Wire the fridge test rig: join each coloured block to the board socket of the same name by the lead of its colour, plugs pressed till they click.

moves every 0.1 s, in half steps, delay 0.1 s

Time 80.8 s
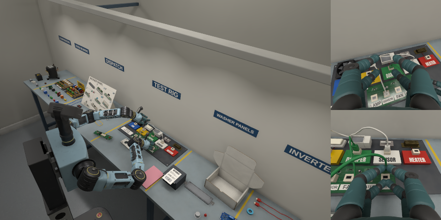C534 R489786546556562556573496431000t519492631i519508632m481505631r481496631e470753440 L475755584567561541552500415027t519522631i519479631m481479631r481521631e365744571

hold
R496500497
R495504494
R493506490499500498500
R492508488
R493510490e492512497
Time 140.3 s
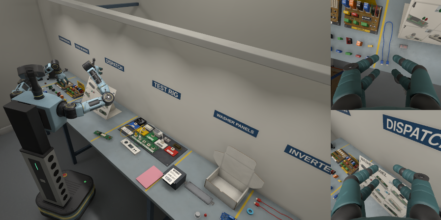C534 R359699682505557582600500494030t518477631i519523631m481523631r481477631e398717596 L271741694502598518586507450028t518522631i519478631m481479631r481521631e207723656

Re498502501 L481586485438502537500e549466514
L481596480437504535500e555472513
L483612475442504531500e552486510
L486626471450504525500e549496509
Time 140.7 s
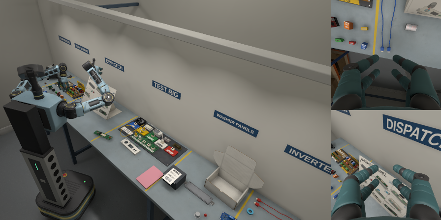C534 R359699682505557582600500494030t518477631i519523631m481523631r481477631e398717596 L268755691483597485584507446028t518522631i519478631m481479631r481521631e214718658

Re500502500 L489632468466506512500e528504506
L491626469481506503500e508516503
L494604474495504494500
L497580479502502490500
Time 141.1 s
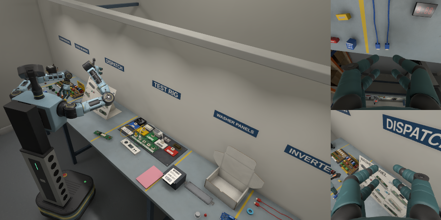C534 R360699682505557582600500494030t518477631i519523631m481523631r481477631e398717596 L266774686475591468582503443028t518522631i519478631m481479631r481521631e219718659

L498550487505502491500
hold
L500510496503500496500
hold
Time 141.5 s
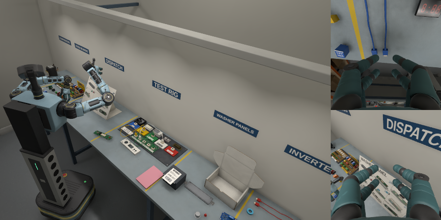C534 R359699682505557582600500494030t518477631i519523631m481523631r481477631e398717596 L266783685478593469582500442028t518522631i519478631m481479631r481521631e216721658

hold
hold
L498508496495500504500t500499500i500501500m500501500r500499500
L496520497488500508500t500493498i500510497m500511497r500489497
L496536495480500514500t500497500i500503500m500503500r500497500
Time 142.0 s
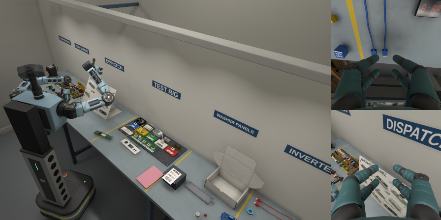C534 R359699682505557582600500494030t518477631i519523631m481523631r481477631e398717596 L266783684478593469582500442027t518522631i519478631m481479631r481521631e216721658

L493548495476498519500t500490497i500514496m500515495r500485495
L491550491476498519500t500501501i500498501m500497501r500503501
L490548489477500516500
L490542485482500513500i500494502m500493502
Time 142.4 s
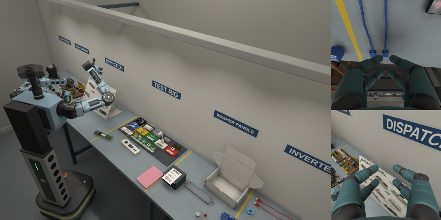C534 R359699682505557582600500494030t518477631i519523631m481523631r481477631e398717596 L265789684471586459582500443011t518514630i519487629m481488629r481511629e223725659

L489536483486500512500
L490528485490500507500
L491520487494500505500
L494512492
